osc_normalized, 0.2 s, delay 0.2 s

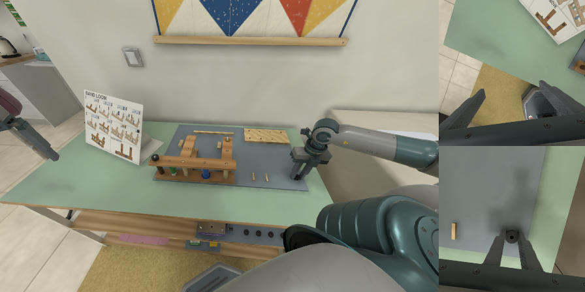R 303 -533 24, 0 1 -100, -54 -84 0, 29. L 632 336 252, 0 0 -100, 0 -100 0, 128. Base. Head -28 43. Camera 125 -39 583, 64 -34 -69, -47 -88 0

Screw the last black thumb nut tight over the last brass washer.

[0.117, 0.094, 0.124, 0.000, 0.000, 0.112, 1.00, 0.000, 0.000, 0.000, 0.000, 0.000, 0.000, -1.00, 0.000, 0.000, 0.000, 0.000, 0.000]
